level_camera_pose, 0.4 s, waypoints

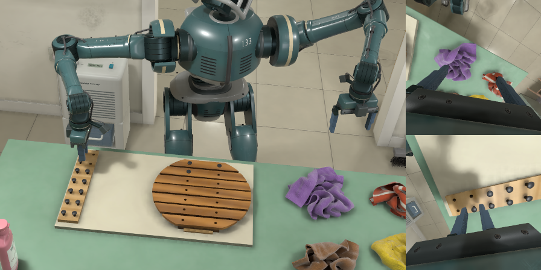R -306 1366 1446, 0 100 -1, -6 0 -100, 27. L 543 1200 1450, 0 100 0, 98 0 18, 110. Base. Camera 2218, 4 66 75, 100 -6 0
R423841612500600499494500400027 L636800612500600500598500518110 B500500500

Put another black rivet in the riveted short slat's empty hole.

R420841612500600500493500400027
